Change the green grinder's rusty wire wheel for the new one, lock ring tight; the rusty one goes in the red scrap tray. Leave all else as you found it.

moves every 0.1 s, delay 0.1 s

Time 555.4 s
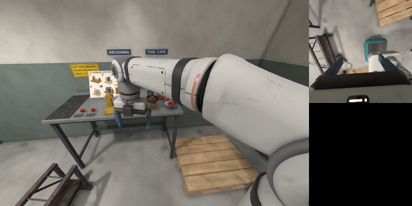C532 R478578328499600501599501487110e539522258

hold
B503500498
B511500494
B522500486
B532499477
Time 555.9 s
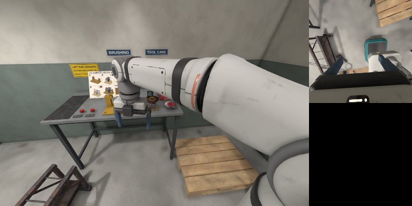C532 R478578328499600501599501487110e539522259

B541499470
B547499464
R501500501 B550498461
B550498458
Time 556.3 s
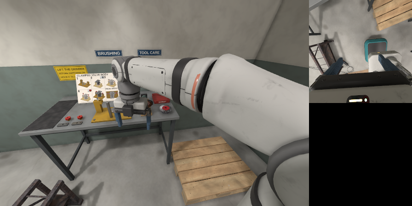C532 R478578328499600501599501487110e539522258

B548498459
R500500500 B543497462
B536497467
B526496476
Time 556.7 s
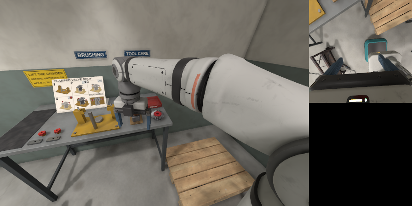C532 R478579328499600500599501487110e538522256

B515496487
R499500498
hold
hold
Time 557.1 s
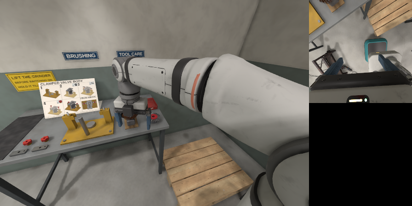C532 R478579328499600500599501487110e539522258

hold
hold
R498501510500503500460 B500500500
R495503522500506500460
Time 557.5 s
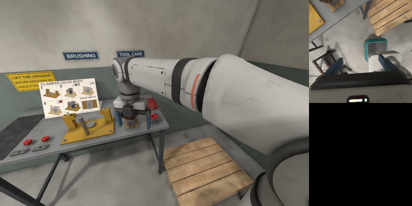C532 R477579330499600501599501485110e538522259

R492506535500509500460
R490507544500512500460
R488508553500514500460
R486509558500516500466
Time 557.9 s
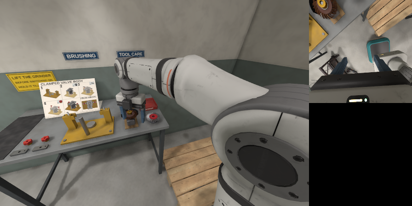C532 R474581344499600500596501472078e531524268

R486509560500517500500
R486509560501517500500
R485510560501518500500
R484511559500519500500
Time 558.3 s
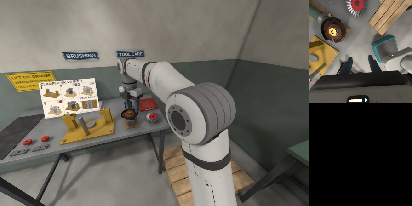C532 R467585373500600500584500446048e516534295

R483513558500518500500
R481515554501515500500
R482516544501512500500
R484515534501509500500
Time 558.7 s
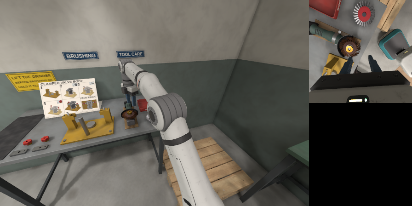C532 R459591395500600500570500428048e505552317

R488510522501506500500
R492506513500504500500
R496502506500502500500
hold
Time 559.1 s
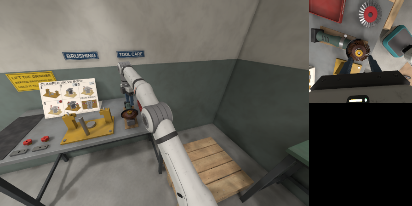C532 R455595402500600500565500424048e500564325

hold
hold
hold
R498508499
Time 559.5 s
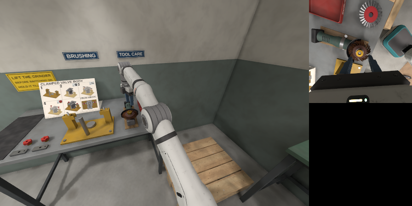C532 R455594402500600500565500424048e500564325

R496517498
R495524497
R495527498
R496525499
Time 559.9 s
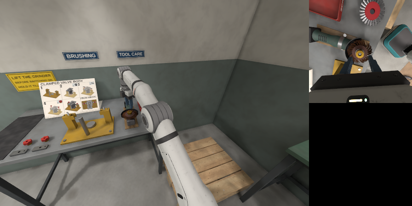C532 R453604401500600500565500424048e501560323

R497520499
R499517499
R499515499
R500513500
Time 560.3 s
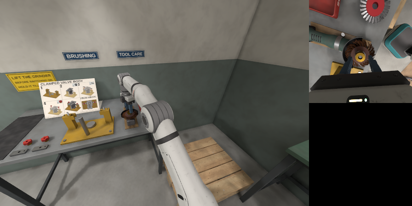C532 R453611401500600500565500424048e501559322

R500509500
R500505500
hold
hold
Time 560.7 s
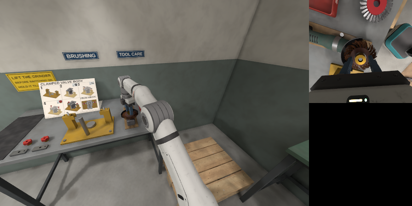C532 R452614401500600500565500424048e501559322

R500500500500500500460
R500500500500500500460
R501499500500500500460
R501499500500500500464
hold
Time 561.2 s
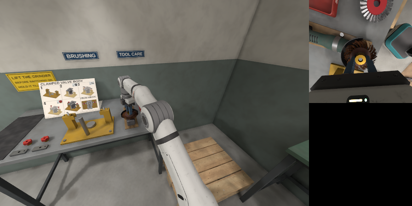C532 R452614401500600500565500424031e501559322

hold
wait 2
R500499500500477500500
R500499500500454500500
R501499500500443500500
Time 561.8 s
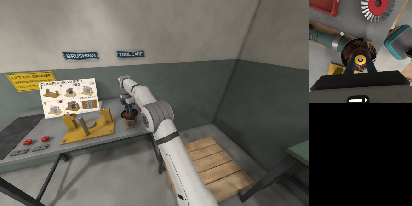C532 R452614401500600500579500439031e501559322

R501499500500443500500
R501499500500443500500
R501499500499443500500
R501499500499443500500
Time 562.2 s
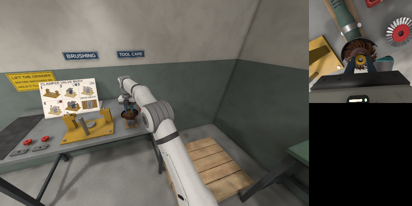C532 R453614401500600501598500518031e501559321

R501499500499443501500
R501499500499443501500
R501499500499443500500
R501499500499443500500
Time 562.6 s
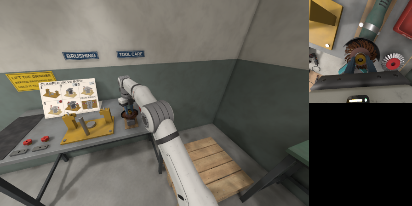C532 R453614401500600500553500585031e501559321

R501499500499443500500
R501499500499443500500
R501499500499443500500
R501499500499444500500
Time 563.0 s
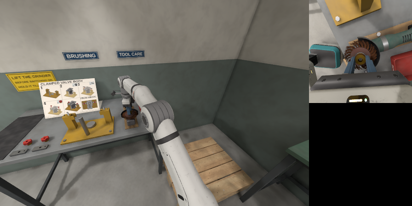C532 R453614401500600501473499596031e501559321

R501499500499444500500
R501499500499443500500
R501499500499443500500
R501499500499443500500
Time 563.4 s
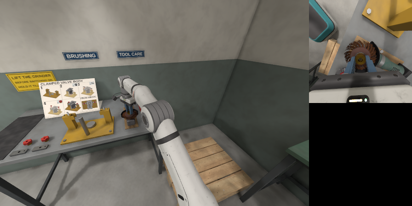C532 R453614401500600501411499545031e501559321

R500499500499445500500
R501499500500456500500
R501499500500470500510
R501499500500485500509
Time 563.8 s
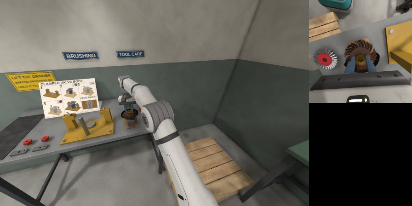C532 R453614401500600500403500477031e501559321

R501499500500495500500
hold
hold
hold
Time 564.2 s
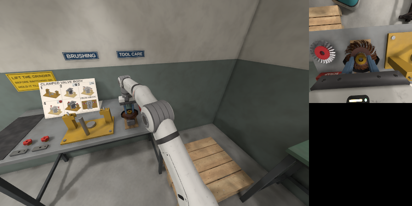C532 R453614401500600500405500469040e501559321

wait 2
R499501500500525500500
R499501500500550500500
R500501499500560500500
R500500499500560499500
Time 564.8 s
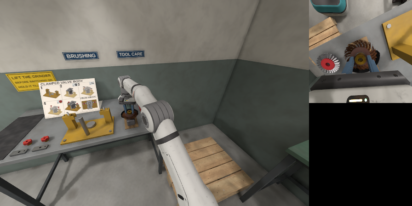C532 R453614401500600500403500525040e501559321

R500500500500561499500
R500500500500561500500
R500500500501561500500
R500499500501561499500
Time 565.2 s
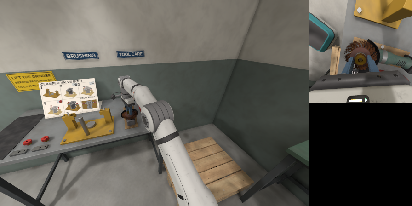C532 R453614401500600500448500586040e501559322

R500500500500561499500
R500500500500561500500
R500500500500561500500
R500500499500561500500
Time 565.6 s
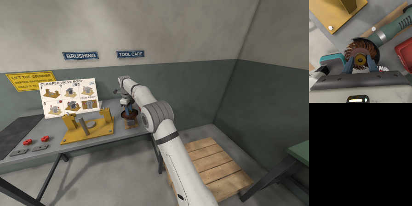C532 R452614401500600500545500590040e501559322

R500500500500561500500
R500499500501561500500
R500500500500561499500
R500499499500561500500
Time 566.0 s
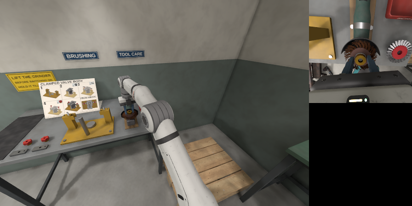C532 R452614401500600500598500521040e501559322

R500500500500561500500
R501499500501561500500
R500500500500561499500
R500500500500561500500
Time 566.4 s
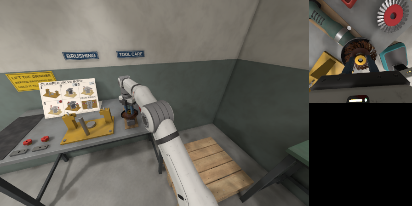C532 R453614401500600500578500437040e501559322

R500500500501561500500
R500499500501561500500
R500499499500561500500
R500500500500558500500
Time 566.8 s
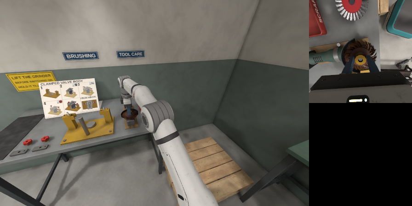C532 R452614401500600500500500400040e501559321

R500500500500546499500
R500500500500531500460
R500500500500515500500
R501499500500505500500
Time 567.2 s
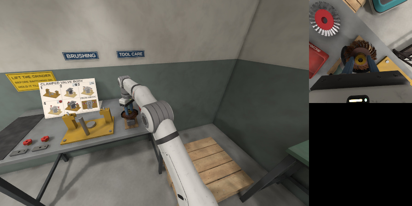C532 R453614401500600500453500412035e501559322

hold
R500500500
hold
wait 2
R500500500500475500500
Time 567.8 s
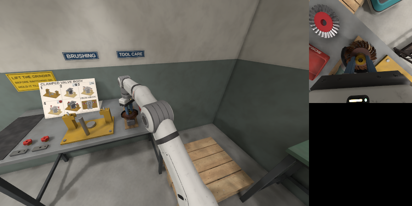C532 R453614401500600500452500412031e501559322

R500500500500450500500
R500500500500440500500
R500500500500439501500
R500500500499439501500
